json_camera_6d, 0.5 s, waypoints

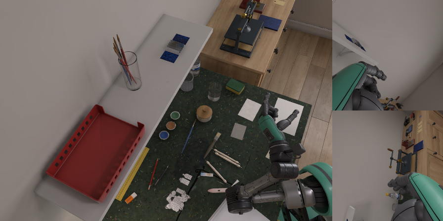R 828 -204 1043, -99 -13 7, 14 -60 79, 96, tips 15 -12 123, 21 106 124, 4 106 125, -13 107 122, -28 104 102. L 381 -21 974, 56 -72 42, 82 54 -17, 63, tips 15 6 124, 16 -99 125, 7 -44 75, -10 -41 67, -21 -39 60. Camera 1464, -6 -53 -85
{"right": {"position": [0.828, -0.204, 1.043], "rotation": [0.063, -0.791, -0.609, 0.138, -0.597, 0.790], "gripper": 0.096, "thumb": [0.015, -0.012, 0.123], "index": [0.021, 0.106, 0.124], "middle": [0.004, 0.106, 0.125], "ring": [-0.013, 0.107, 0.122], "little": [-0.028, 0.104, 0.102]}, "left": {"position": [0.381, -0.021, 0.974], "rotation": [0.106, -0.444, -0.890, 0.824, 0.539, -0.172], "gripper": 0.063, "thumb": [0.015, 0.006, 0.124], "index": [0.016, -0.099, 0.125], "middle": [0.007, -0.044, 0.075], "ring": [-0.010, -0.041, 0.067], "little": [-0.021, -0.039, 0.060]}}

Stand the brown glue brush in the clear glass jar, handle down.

{"right": {"position": [0.828, -0.204, 1.043], "rotation": [0.063, -0.791, -0.609, 0.137, -0.597, 0.790], "gripper": 0.096, "thumb": [0.015, -0.012, 0.123], "index": [0.021, 0.106, 0.124], "middle": [0.004, 0.106, 0.125], "ring": [-0.013, 0.107, 0.122], "little": [-0.028, 0.104, 0.102]}, "left": {"position": [0.361, 0.003, 1.066], "rotation": [0.264, -0.654, -0.709, 0.812, 0.548, -0.203], "gripper": 0.029, "thumb": [0.015, -0.016, 0.107], "index": [0.016, -0.073, 0.108], "middle": [0.007, -0.043, 0.075], "ring": [-0.010, -0.041, 0.066], "little": [-0.021, -0.039, 0.060]}}
